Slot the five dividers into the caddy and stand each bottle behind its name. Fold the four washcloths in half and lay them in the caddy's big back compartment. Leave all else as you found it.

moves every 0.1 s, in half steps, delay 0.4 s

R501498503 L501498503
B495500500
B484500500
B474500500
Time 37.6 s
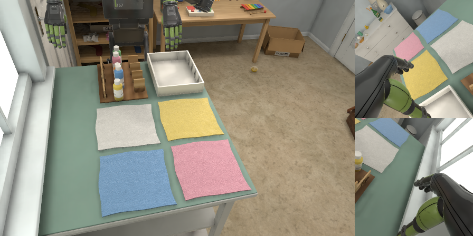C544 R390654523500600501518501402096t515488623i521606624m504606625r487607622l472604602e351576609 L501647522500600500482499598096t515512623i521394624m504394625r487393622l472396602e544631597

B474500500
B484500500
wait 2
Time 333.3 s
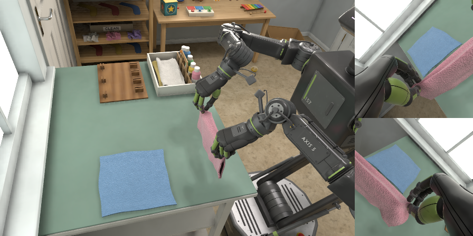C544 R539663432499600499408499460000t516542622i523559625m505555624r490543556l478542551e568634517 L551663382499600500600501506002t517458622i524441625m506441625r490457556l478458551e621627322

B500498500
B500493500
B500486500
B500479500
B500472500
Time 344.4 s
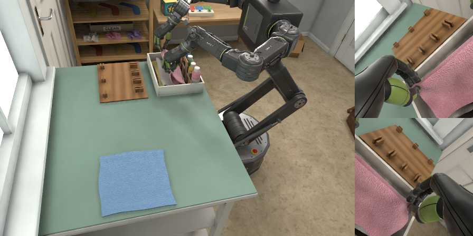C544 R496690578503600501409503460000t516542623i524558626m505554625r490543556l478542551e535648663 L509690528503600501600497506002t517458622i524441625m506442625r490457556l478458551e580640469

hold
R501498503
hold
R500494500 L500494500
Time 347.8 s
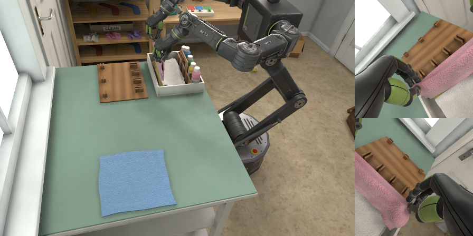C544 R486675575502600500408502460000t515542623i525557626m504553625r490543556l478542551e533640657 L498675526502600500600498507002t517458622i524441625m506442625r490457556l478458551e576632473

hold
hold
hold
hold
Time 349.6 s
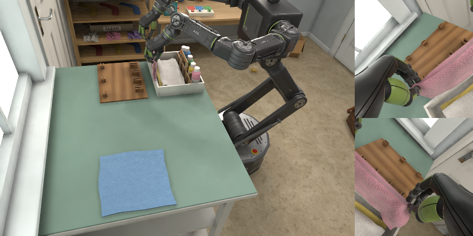C544 R477675573502600500409502460000t515542623i525557626m504553625r490543556l478542551e531640651 L489675524502600501600498507002t517458622i524441625m506442625r490457556l478458551e572633478

R491506497 L491508497
R496508499 L496508499
R502508501 L502508501
R506508502 L506508502
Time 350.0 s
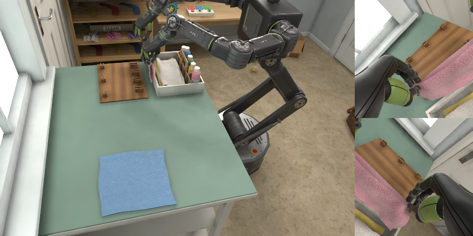C544 R473677572502600500408502460000t515542623i525557626m504553625r490543556l478542551e531641649 L485676523502600501600498507002t517458622i524441625m506442625r490457556l478458551e571634480

R508510503 L508508501e501502498
R509510503 L508510501e503498497
R511506504e501504504 L512508502
R515506506e502502507 L516506504
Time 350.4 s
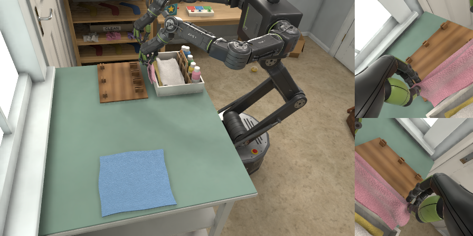C544 R471679571502600500409502460000t515542623i525557626m504553625r490543556l478542551e531642648 L483679523502600501600498507002t517458622i524441625m506442625r490457556l478458551e570635480

R519500505500500500500e501498509 L519500505e502506494
R523504506501500498500 L522504504501500498500e505512493
R525504507 L526504505e505508493
R524500505501500498500 L523500506e507496492
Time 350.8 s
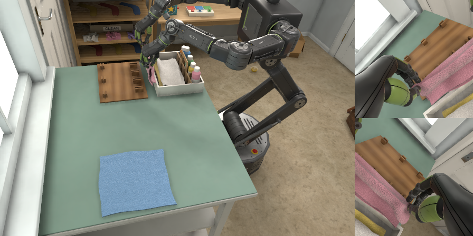C544 R473681572502600500408502460000t515542623i525557626m504553625r490543556l478542551e531643650 L485681523502600500600498507002t517458622i524441625m506442625r490457556l478458551e571634479

R524504505 L523504506501500498500e507504492
R523502506501500498500 L523502506e507504492
R523502506501500498500 L525502507501500496500
R523506506501500496500 L524506505
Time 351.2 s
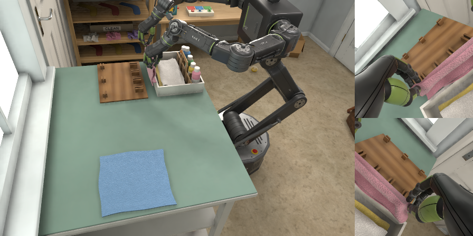C544 R477682573502600500408502460000t515542623i525557626m504553625r490543556l478542551e531643652 L489682524503600501600497507002t517458622i524441625m506442625r490457556l478458551e573636477

R523506506 L524506505
R525504507501500498500 L523506506499500497500
R526504505501500498500 L523504506499500496500
R524504505499500496500 L525504507
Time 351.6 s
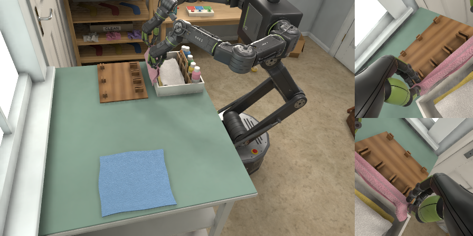C544 R482683574504600501409504460000t515542623i525557626m504553625r490543556l478542551e532644654 L494683525504600501600496507002t517458622i524441625m506442625r490457556l478458551e574636475

R523506506 L524506505501500498500
R523506506501500498500 L523506506501502498500
R523506506501500496500 L523506506501502496500
R523506506 L523506506501500496500
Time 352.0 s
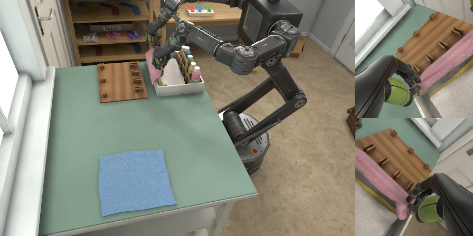C544 R487685575506600501409506460000t515542623i525557626m504553625r490543556l478542551e533645657 L499685527506600501600494507002t517458622i524441625m506442625r490457556l478458551e576637473

R524508505501500496500 L523508506501500496500
R523508506501500496500 L524508505501500496500
R523508506 L524508505501500496500
R523506506501500496500 L523506506501500496500
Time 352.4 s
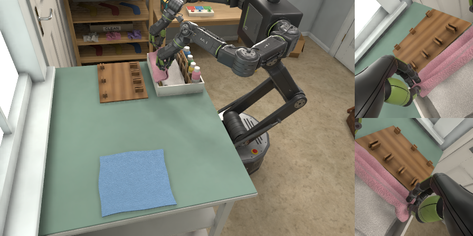C544 R492686577508600502409508460000t515542623i525557626m504553625r490543556l478542551e534646659 L504686528508600502599492506002t517458622i524441625m506442625r490457556l478458551e577637472

R524506505 L523506506
R522506504501500496500 L521506506499500496500
R519506505e503498510 L519506505
R518506504501500496500 L519506505501500496500
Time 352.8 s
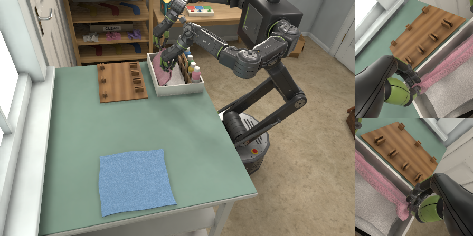C544 R497689578510599502409510460000t515542623i525557626m504553625r490543556l478542551e534647661 L509689529511599503599489506002t517458622i524441625m506442625r490457556l478458551e579639470

R519504505499500496500 L519506505501500496500
R519506505 L519506505501500496500
R519506505501500496500 L519506505e504496495
R519506505 L518504504501500496500
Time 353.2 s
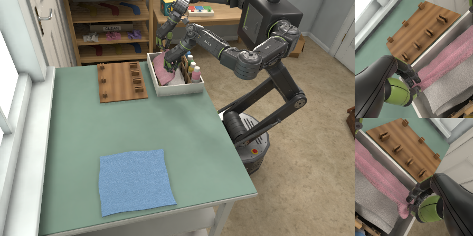C544 R501690579513599503409513460000t515542623i525557626m504553625r490543556l478542551e535647662 L513690530513599503599487506002t517458622i524441625m506442625r490457556l478458551e579639470

R516504504501500496500 L514502503
R511502504 L512502502
hold
hold
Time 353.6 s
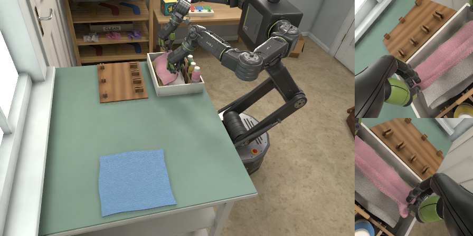C544 R505692580515599503410515460000t515542623i525557626m504553625r490543556l478542551e535648663 L517692531515599504599484506002t517458622i524441625m506442625r490457556l478458551e580639469

L502498501
hold
hold
R504498499499500504500 L504498501499500502500
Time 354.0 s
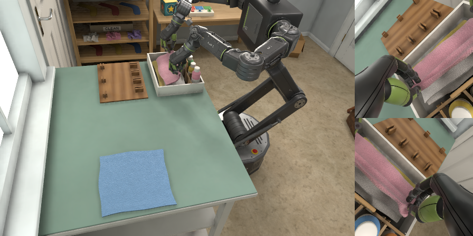C544 R507693580517598504410517460000t515542623i525557626m504553625r490543556l478542551e536648664 L519693531517599504598483506002t517458622i524441625m506442625r490457556l478458551e581639469

R506498500498500506500 L506496502498500506500
R508498503499500508500 L508496501497500508500
R509496503498500512500 L510496502498500512500m500513494
R511496504498500512500 L512498502498500512500
R512496502496500511500 L511498504498500512500
R510496502497500514500 L509496503496500511500i497513495
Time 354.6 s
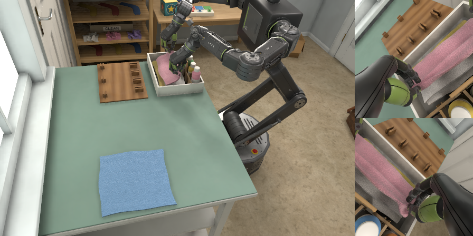C544 R507693580515599503410515460000t515542623i525557626m504553625r490543556l478542551e536649664 L519693532515599503599485506002t517458622i524441625m506442625r490457556l478458551e581639468

R509496503497500514500 L510496502495500513500t501478490
R511496504498500512500 L512496502497500514500
R512498502496500511500 L512498502498500512500
R510498502496500511500 L510498502496500511500i498514495
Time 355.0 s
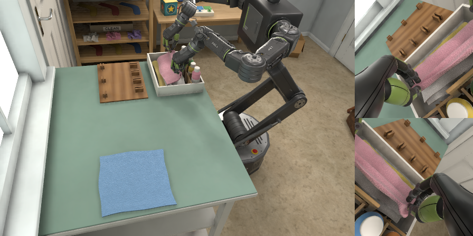C544 R509692581506600501409506460000t515542623i525557626m504553625r490543556l478542551e537649667 L521693532506600502600494506002t517458622i524441625m506442625r490457556l478458551e583640467

R509496503498500512500 L509498503496500511500
R509496503498500512500 L509498503498500512500
R512498502498500512500 L512496502497500514500m499514493
R512498502497500514500e503500503 L512496502497500514500
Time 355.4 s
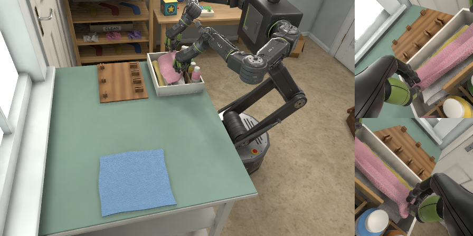C544 R510692581497600499409497460000t515543623i525557626m504553625r490543556l478542551e538650669 L522692532497600499600503507002t517458622i523441625m507442625r490457556l478458551e584641466

R510496502497500514500 L510498502496500511500
R508496501497500509500 L508498503497500509500t501478490
R508498503498500506500 L506498502
L504498501499500504500
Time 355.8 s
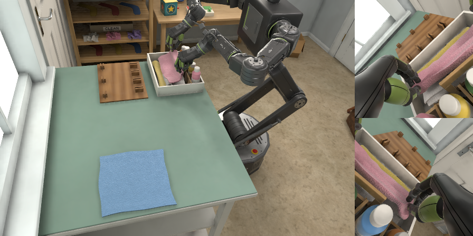C544 R512692581488599497409488460000t515543623i525557626m504553625r490543556l478542551e539652670 L524692533488599497599513507001t517458622i523441625m507441625r490457556l478458551e585642465

Li498515494
hold
hold
hold
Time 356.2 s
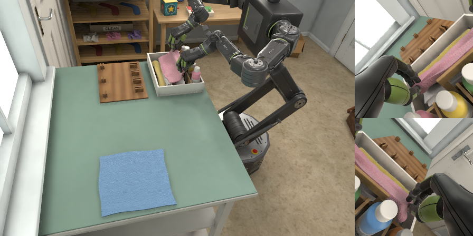C544 R513692582481598495410480460000t515543623i525557626m504553625r490543556l478542551e540652671 L525692533481598495598519506001t517457622i523441626m507441626r490457556l478458551e586643465

L502496501
R502494501501500498500 L502494501501500498500
R502490501501500496500 L504490501502500494500
R502486501503500492500 L504488501503500492500
R504484499502500490500 L504486501503500491500
R504482499502500488500e497494497 L504484501502500488500e498478499
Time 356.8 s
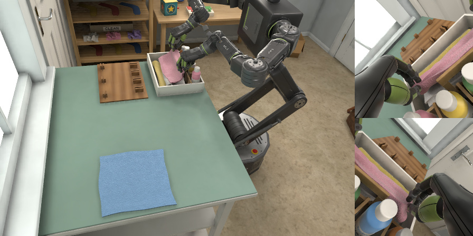C544 R513692582481598495410480460000t515543623i525557626m504553625r490543556l478542551e540652671 L525691533480598495598520506001t518457623i525441626m507441626r490457556l478458551e586643465

R504480501502500488500e496484494 L504482501502500488500
R504480501502500488500 L502482501504500489500
R504482501504500489500 L504484499505500487500
R504480499504500489500 L504482499502500488500
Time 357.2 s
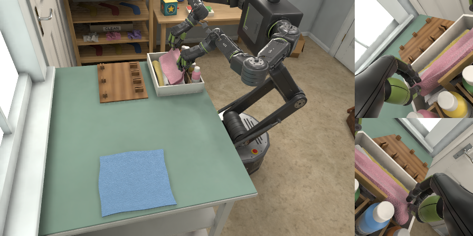C544 R514689582486599496410485460000t515543623i525557626m504553625r490543556l478542551e539650671 L525690533485599496599515507001t518457623i525441625m507441626r490457556l478458551e585642465

R504482499502500488500 L504484501502500488500t501477489
R502482501502500488500 L504484501502500488500
R504480501502500488500 L504482501504500489500
R504484501504500489500 L504486501504500489500
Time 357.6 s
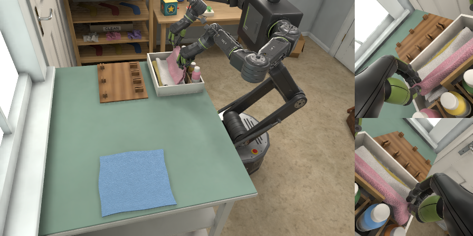C544 R514686582494600498409494460000t515543623i525557626m504553625r490543556l478542551e538647670 L526686533495600499600505507002t518458623i525441625m507441626r490457556l478458551e585638465

R506488502504500489500 L506490500502500488500
R506492502502500488500 L506492502502500488500
R506494500502500488500 L506492502504500489500
R506496502502500488500 L506494502504500489500
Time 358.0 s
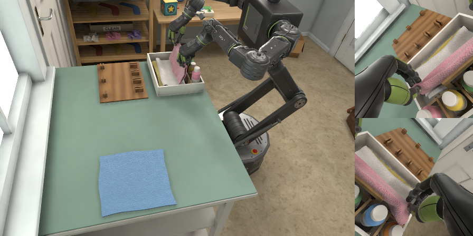C544 R515682582505600501409505460000t515543623i525557626m504553625r490543556l478542551e537644668 L527683534505600501600495507002t518458623i525441625m507442625r490457556l478458551e584635466

R508496503502500488500 L508496501502500488500
R506496502503500491500 L506498502502500490500
R504496499503500492500 L504498501502500494500
L504498501501500496500
